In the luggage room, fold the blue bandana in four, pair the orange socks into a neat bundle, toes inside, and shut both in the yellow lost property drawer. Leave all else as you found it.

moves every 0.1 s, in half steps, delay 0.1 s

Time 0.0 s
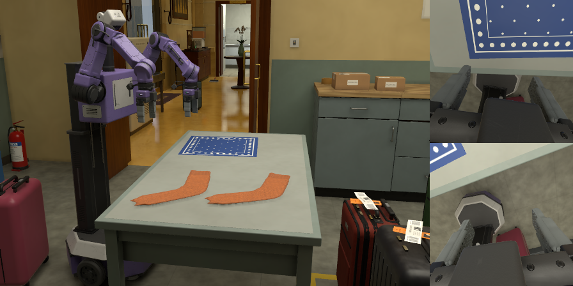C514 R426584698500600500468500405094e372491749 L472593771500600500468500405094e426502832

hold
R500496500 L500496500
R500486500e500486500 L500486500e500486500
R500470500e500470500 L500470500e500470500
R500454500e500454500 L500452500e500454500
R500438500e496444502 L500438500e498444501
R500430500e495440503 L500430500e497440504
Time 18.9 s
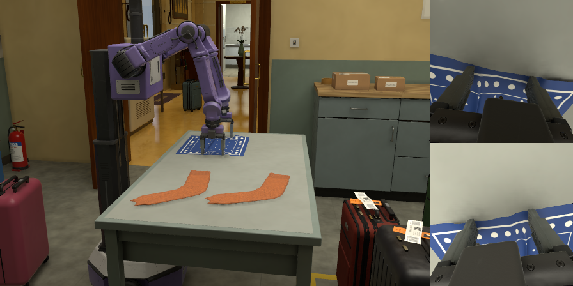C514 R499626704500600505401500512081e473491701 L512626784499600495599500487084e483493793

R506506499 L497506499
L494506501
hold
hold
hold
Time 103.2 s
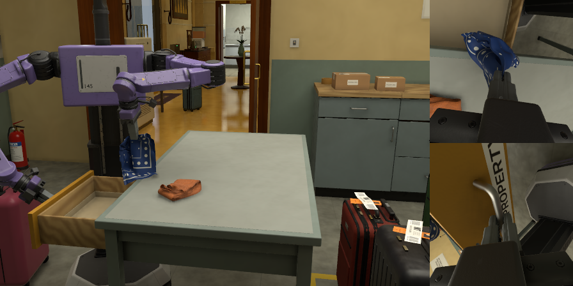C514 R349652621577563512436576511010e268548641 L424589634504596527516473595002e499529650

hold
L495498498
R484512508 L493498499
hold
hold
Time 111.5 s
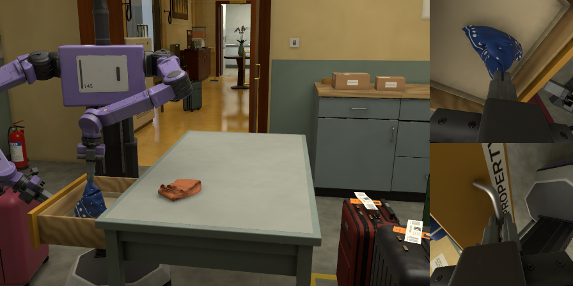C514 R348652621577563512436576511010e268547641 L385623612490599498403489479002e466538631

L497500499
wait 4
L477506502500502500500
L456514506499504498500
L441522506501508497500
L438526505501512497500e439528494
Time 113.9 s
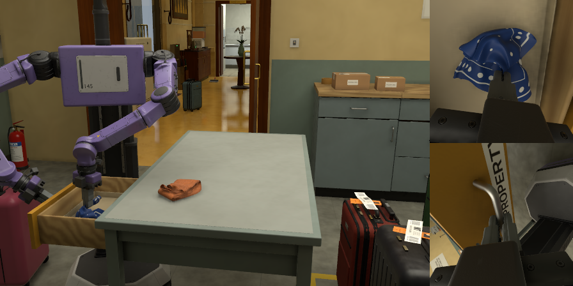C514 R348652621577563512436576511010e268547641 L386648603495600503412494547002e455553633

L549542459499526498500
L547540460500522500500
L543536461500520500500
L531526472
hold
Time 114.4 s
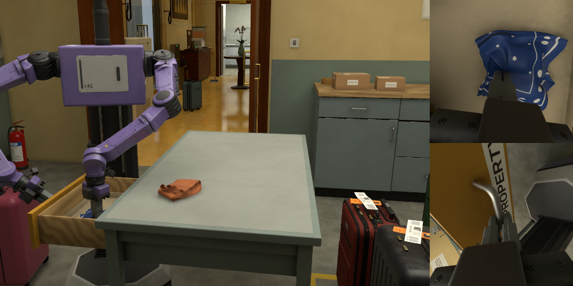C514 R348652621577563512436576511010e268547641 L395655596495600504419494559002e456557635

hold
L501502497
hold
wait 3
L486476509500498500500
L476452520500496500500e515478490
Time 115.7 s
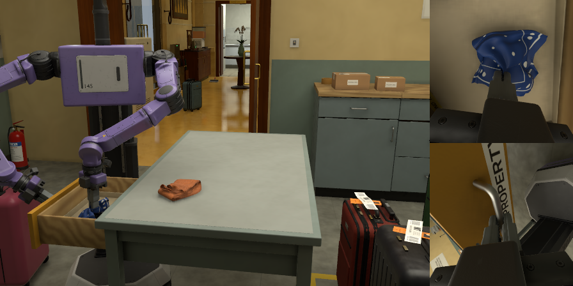C514 R348652621577563512436576511010e268547641 L388642602495600502416495554002e459550632

L438420550502480499500e485458483
L439428549502480499500e481464485
L444436545500482500500e478468486
L450448540500484500500e477474489
L457458534500488500500e478478491
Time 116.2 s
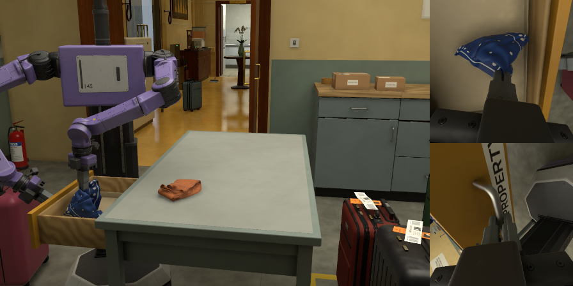C514 R348652621577563512436576511010e268547641 L378628610495600502410495543002e455542629

L467472525500490500500e481484493
L482486513e489492496
L498502501e500502500
L513514489e508510503
L524526480
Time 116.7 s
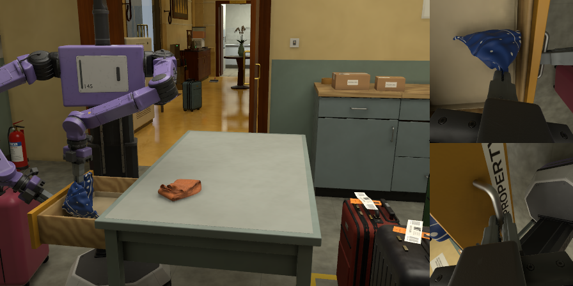C514 R348652621577563512436576511010e268547641 L375626613495600502408495539002e454541629

L530534474502502499500
L535544472502506499500
L538550468500510500500
L540556467499512498500e515532513
L540560467497514499500
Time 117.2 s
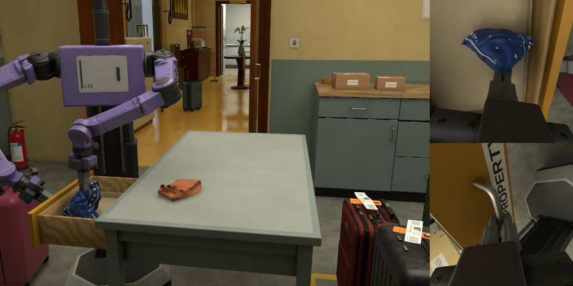C514 R348652621577563512436576511010e268547641 L381633608495600503410494543002e457545630

L539562466500516500500
L539564466500518500500
L536564465500518500500
L537562467500516500500
L535558467500516500500e498534514
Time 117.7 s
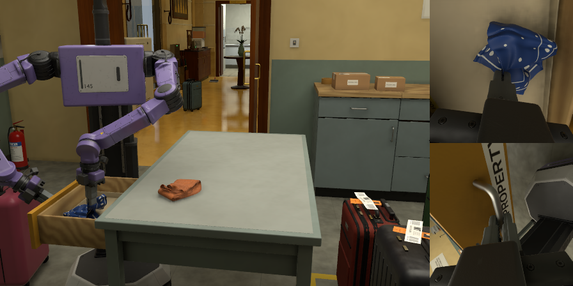C514 R348652621577563512436576511010e268547641 L389645601495600503415494552002e458551633

L534556470497514499500e498534514
L533554471497514499500e496534515
L531550472497512499500
L524536480
L512520488500506500500
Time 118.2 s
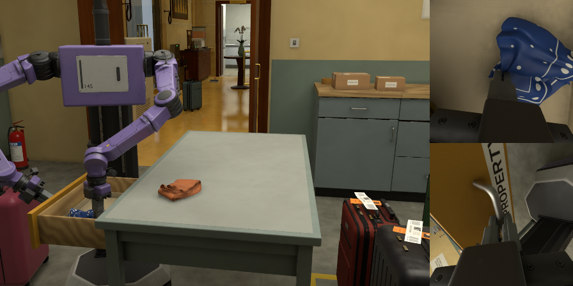C514 R348652621577563512436576511010e268547641 L395655596496600503420495559002e457557635

L505508496
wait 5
L499500498
hold
hold
hold
hold
L495474504500494500500
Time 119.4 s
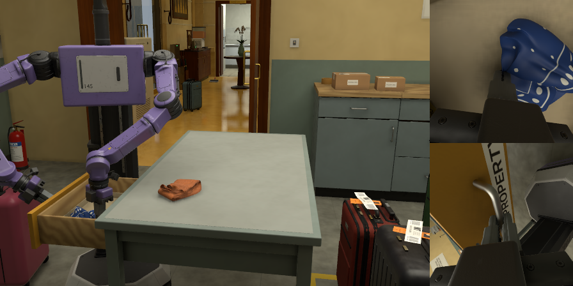C514 R348652621577563512436576511010e268547641 L396656595495600503420495560002e457557635

L494448510500486500500
L491420513503480501500e539456488
L489406519503474501500e543450488
L490396520504472503500e543444488
L490388525503468501500e543436488
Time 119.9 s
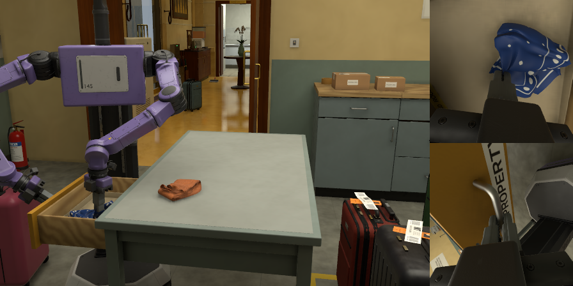C514 R348652621577563512436576511010e268547641 L395643598494600503414494550002e463550633

L490378529504466503500e544430490
L490372534503462501500e542424491
L490368538503458501500e542422495
L491370542503458501500
L491376546502456504500
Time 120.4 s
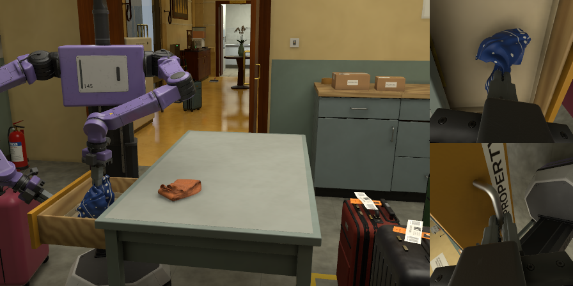C514 R348652621577563512436576511010e268547641 L394619604492600502404492528002e471536632

L496384551502458504500e536420505
L497396559502458504500e533428509
L500406564503458501500e528436511
L503420574503460501500e531440514
L503434585502460499500e527444514
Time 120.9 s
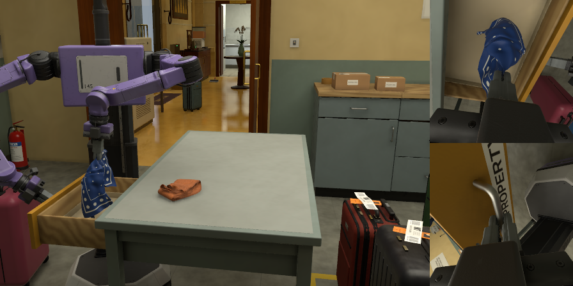C514 R348652621577563512436576511010e267547641 L394600615490599499401490501002e478522633

L506450595502464499500e525450515
L508466599502468499500e515458513
L510480595502474499500e517468512
L509492589502480499500e511476508
L508500576500484500500e507486505
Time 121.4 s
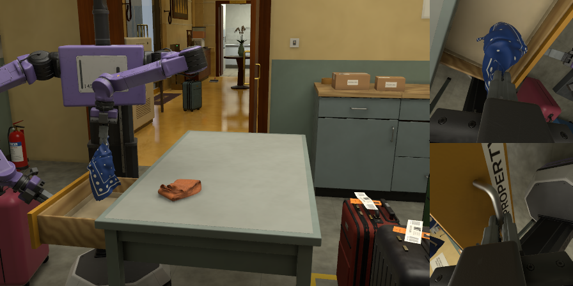C514 R348652621577563512436576511010e268547641 L395593632490599498402489481002e481514636

L506504564500488500500
L504506545500492500500
L501506530500494500500
L500504518502496499500
hold
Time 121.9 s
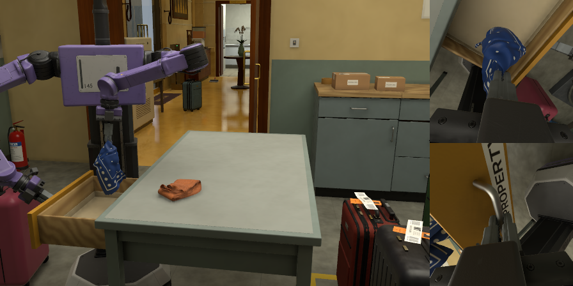C514 R348652621577563512436576511010e268547641 L397594641490599497404489475002e481513636

hold
hold
hold
hold
hold
hold
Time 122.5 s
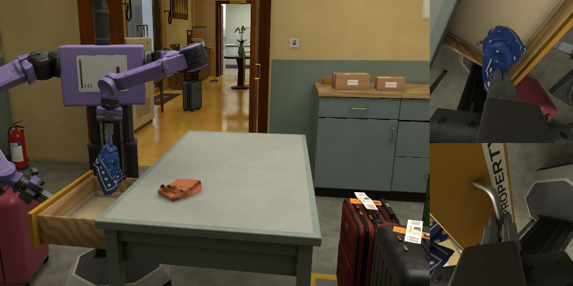C514 R348652621577563512436576511010e268547641 L397594642490599498404490474002e481513636

L495502503500514500500
L494502505500528500500
L493504508500538500500e499516498
L493504508500540500500e499516498
L494506505500538500500e502520499
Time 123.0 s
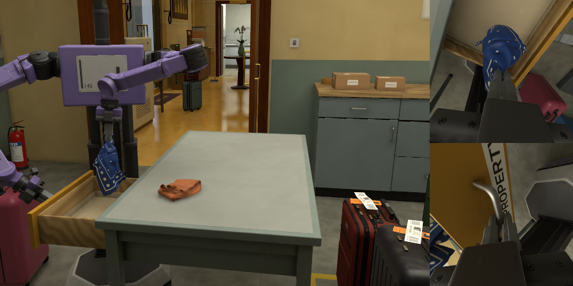C514 R348652621577563512436576511010e268547641 L396594643489599499401489490002e481514636

L494510501500534500500
L493516495500532500500
L491524486500528500500
L490534474500524500500
L489542463500520500500
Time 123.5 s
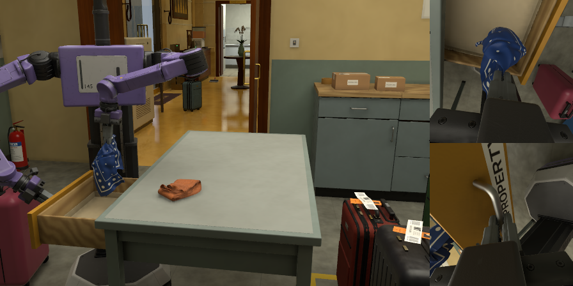C514 R348652621576563512436576511010e268547641 L395597641489599501401489510002e481518635

L492546451e493538495
L495550440500510500500e496538497
L502550430e503540501
L506552424e498540501
L507554423e498538501
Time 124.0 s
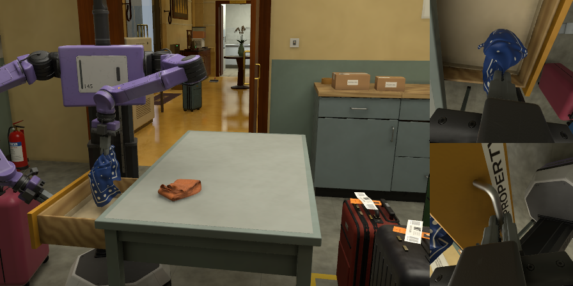C514 R348652621577563512436576511010e268547641 L395606631489599503402489517002e480525635

L506554421e493536499
L505554427497502499500e488534497
L502554430e485534496
L498552441497500499500e482534495
L492548451
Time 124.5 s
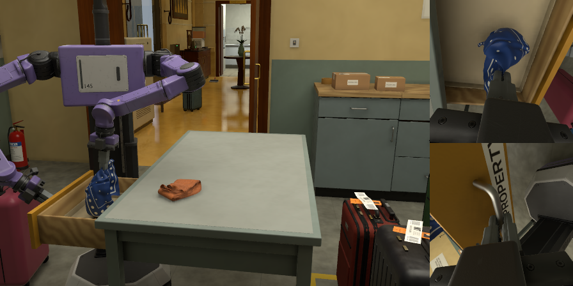C514 R348652621576563512436576511010e268547641 L396617617490599502402489517002e478532634

L484544463500498500500
L482538471500496500500
L484528481
hold
hold
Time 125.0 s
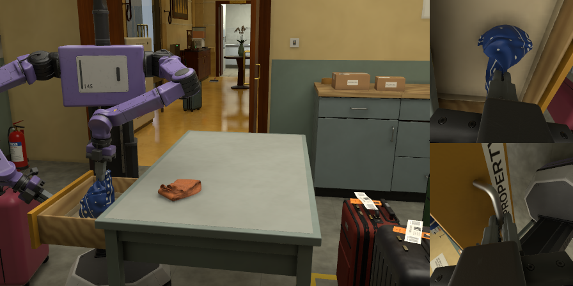C514 R348652621576563512436576511010e267547641 L394623611490599502402489516002e474536633

hold
hold
L496500500
hold
hold
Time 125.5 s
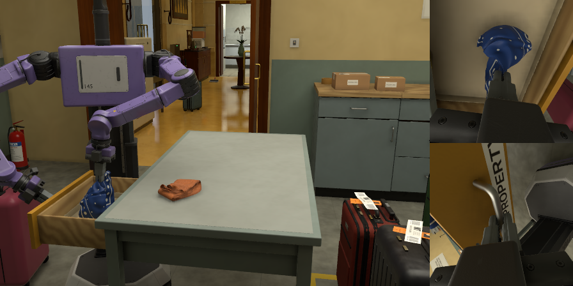C514 R348652621577563512436576511010e267547641 L394624611489599502402489515002e473536633

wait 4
L484502499500486500500
L468502498500470500500e476504492
L456506497500458500500e463508489
L454508496500454500500e461506488
L454510493499456498500e459508489
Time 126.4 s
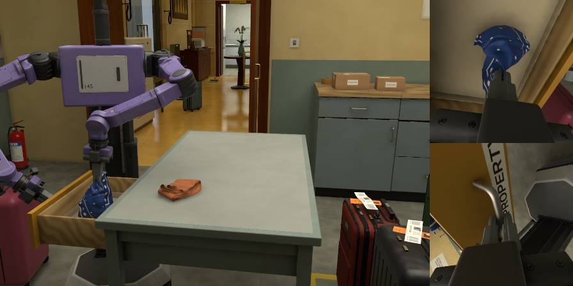C514 R348652621576563512436576511010e268547641 L390624611489599500401489502002e469537631

L460514490499458498500
L463518487499460498500
L468522484501462497500
L473526482501472497500
L480528481501482497500
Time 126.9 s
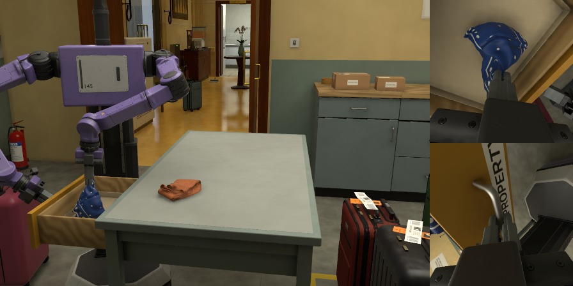C514 R348652621576563512436576511010e268547641 L383627609491600498404491475002e461539629

L485528478
L490530478501498497500
L491532476501502497500e477524502
L491532476501506497500e478526504
L493524481e484522503
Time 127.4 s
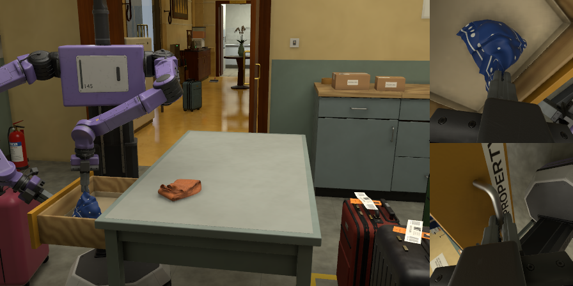C514 R348652621576563512436576511010e268547641 L381633605493600498405492471002e456542629

L495514489499504498500
hold
hold
hold
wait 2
L490484507500498500500
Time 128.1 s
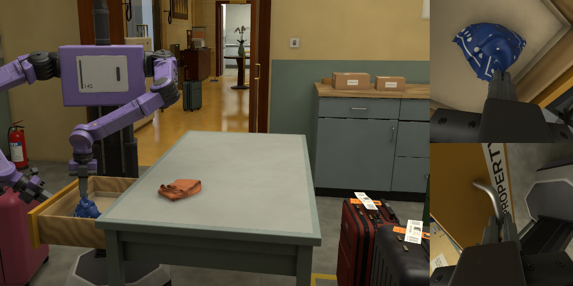C514 R348652621577563512436576511010e268547641 L381635603493600498404493473002e455544630

L482470513500496500500
L471466518
L466474521
L464486522500500500500e479498497
L467498518500504500500e478506500
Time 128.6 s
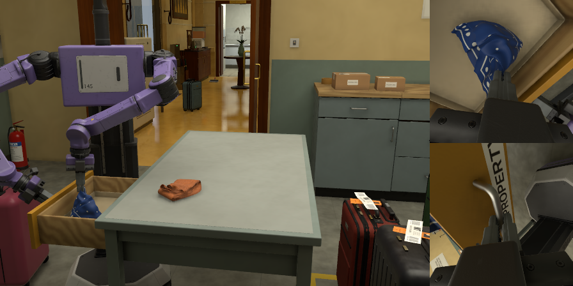C514 R348652621577563512436576511010e268547641 L376631606493600498405493471002e453541628

L478510509500508500500e486512502
L489522501500514500500e487520504
L500536491500522500500e492526506
L506544486500528500500e495530509
L517546481499532498500e500530509
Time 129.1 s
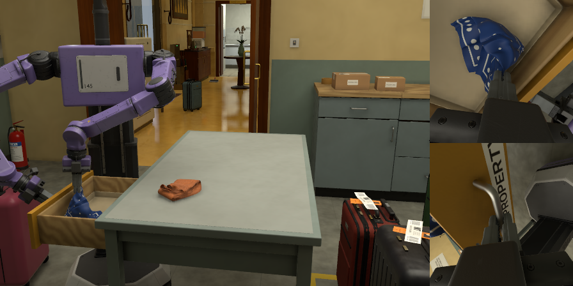C514 R348652621577563512436576511010e268547641 L374635606493600499402493481002e451544629

L525546479499536498500
L536544478500538496500
L546544476500542496500
L552544475500542496500
L555544476499544494500
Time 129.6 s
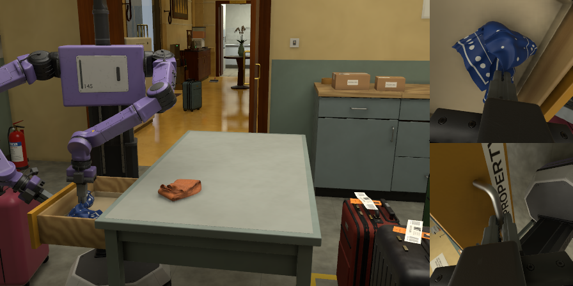C514 R348652621577563512436576511010e268547641 L381643602495600500400495505002e452549631

L557544475499542494500e519522511
L555542476499542494500e517524512
L553542477497542495500
L554540478497542495500
L554540478498540496500
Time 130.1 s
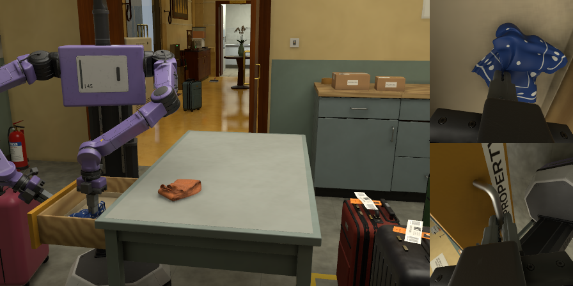C514 R348652621577563512436576511010e267547641 L392651598498600500405498532002e455553633

L552538479498538496500
L539528484498528496500
L522518491
hold
hold
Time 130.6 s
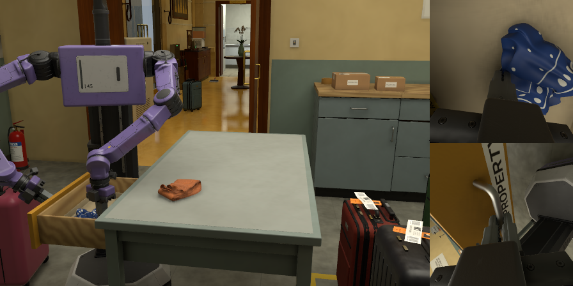C514 R348652621577563512436576511010e267547641 L399656595500600500412500548002e457555634

hold
hold
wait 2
L499500498499500498514
L503502496498500496524
L506502495495500489500
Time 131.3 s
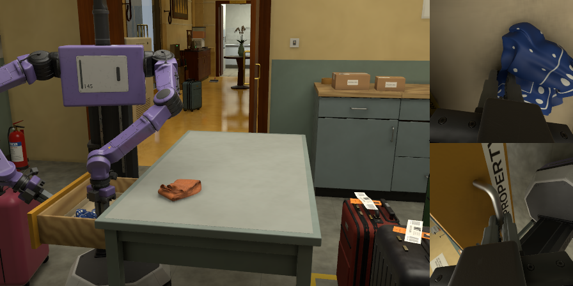C514 R348652621577563512436576511010e268547641 L399656595501600499412501548026e457555634

L512502492492500484500
L518502487486500476500e478498495
L523500482483500470500
L528500480482500467500
L531500481482500467500
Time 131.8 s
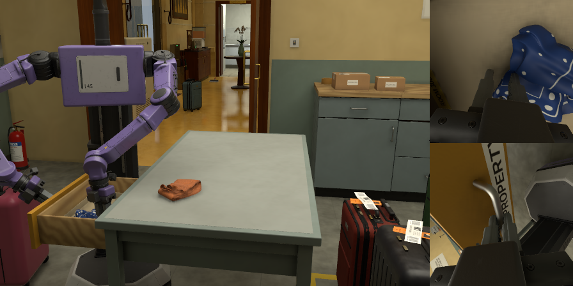C514 R348652621576563512436576511010e267547641 L403657593515599492414517548026e453554633

L529498482483500470500
L523494484486500476504
L515478490
L503458496497500495503
L486442507503502505500e531466490
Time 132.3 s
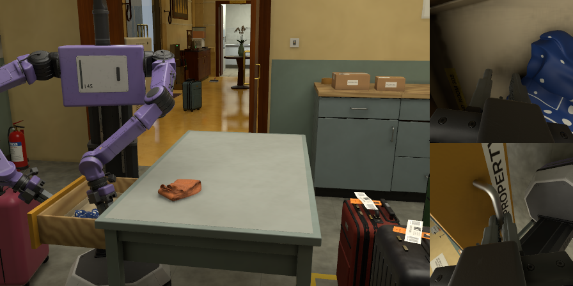C514 R348652621577563512436576511010e268547641 L407654591529594484417533546032e450551632

L472434516509502514500
L454432524512502521500
L441434530517504525503
L428442530518506529500
L419456530519506531500e513494500
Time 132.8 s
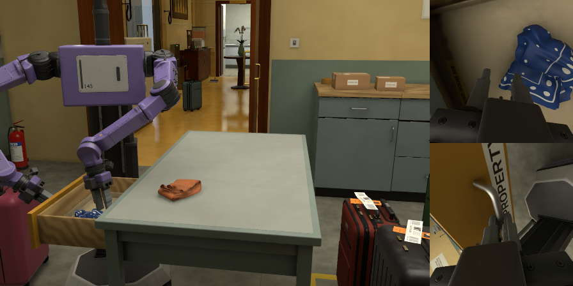C514 R348652621577563512436576511010e268547641 L400642595516598490415519549035e456545630

L419470526519506531500e504508503
L426482522517506525500e498514505
L449490514511504519500
L469496509
hold
